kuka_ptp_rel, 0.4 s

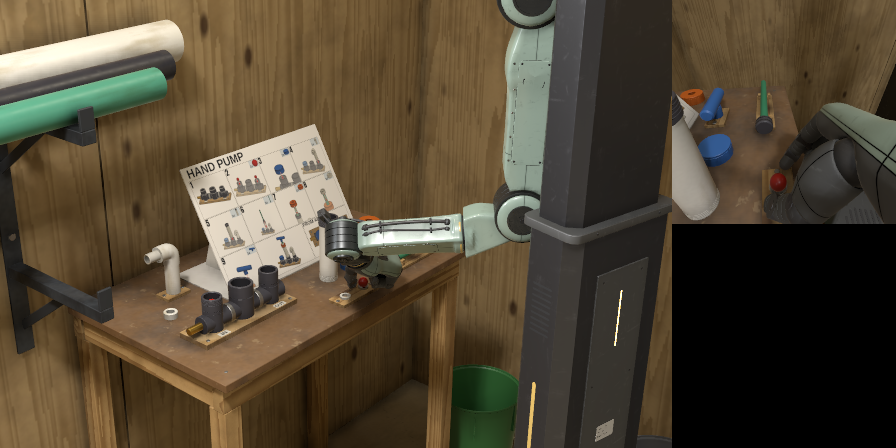R joints -49 -7 91 -46 -102 158, 416 94 811, 56 -10 -82, -17 -98 1, 20, tips 19 28 149, 20 84 150, 8 52 89, -14 48 80. Torso joints 756. Base. Camera -1163 1301 1801, 75 -53 -40, -58 -81 0

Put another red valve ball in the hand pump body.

PTP_REL {A1 0.17, A2 0.14, A3 -0.30, A4 -0.01, A5 0.22, A6 -0.01}
GRIP(16.4)
SET_thumb({thumb_x 0.3, thumb_y 3.1, thumb_z 0.0})
SET_index({index_x 1.0, index_y -4.2, index_z 0.1})
